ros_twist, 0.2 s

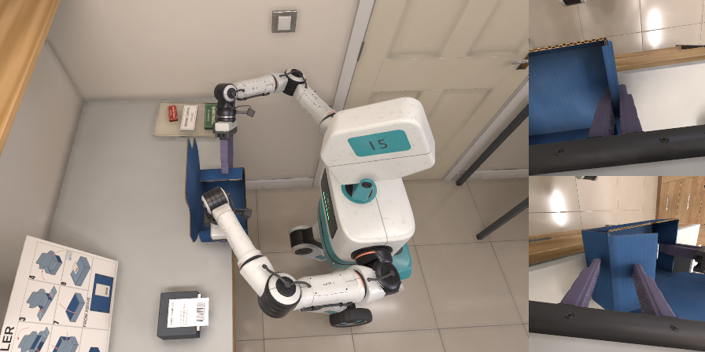R 454 -208 926, 6 68 -73, 21 70 68, 55. L 478 25 870, 0 0 -100, 2 100 0, 9. Base. Camera 395 484 2005, -5 -51 -86, -100 9 1

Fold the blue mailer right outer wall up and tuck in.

right_twist: {linear: {x: 0.022, y: 0.018, z: -0.018}, angular: {x: -0.57, y: -0.10, z: 0.34}}
right_gripper: {position: 0.055}
left_twist: {linear: {x: 0.000, y: 0.000, z: 0.000}, angular: {x: 0.00, y: 0.00, z: 0.00}}
left_gripper: {position: 0.000}
cmd_vel: {linear: {x: 0.000, y: 0.000}, angular: {z: 0.00}}
